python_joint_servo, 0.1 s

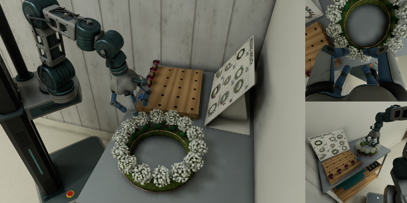R joints 87 -22 0 109 -14 60 149, 268 -474 185, 19 -11 -98, -91 35 -22, 60, tips 0 -39 157, 39 0 157, 0 39 157, -39 0 157. Torso joints 583. Base. Camera -19 -1117 796, 38 66 -65, 86 -51 -2
arm.servo_j([1.515, -0.379, -0.002, 1.901, -0.251, 1.045, 2.607])
arm.gripper.move(0.060)
arm.move_thumb(0.000, -0.039, 0.157)
arm.move_index(0.039, 0.000, 0.157)
arm.move_middle(0.000, 0.039, 0.157)
arm.move_ring(-0.039, 0.000, 0.157)
torso.move(0.583)
base.move(0.000, 0.000, 0.000)

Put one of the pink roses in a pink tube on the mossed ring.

arm.servo_j([1.401, -0.429, -0.032, 1.915, -0.155, 1.116, 2.605])
arm.gripper.move(0.059)
arm.move_index(0.040, 0.000, 0.157)
arm.move_middle(0.000, 0.040, 0.157)
arm.move_ring(-0.040, 0.000, 0.157)
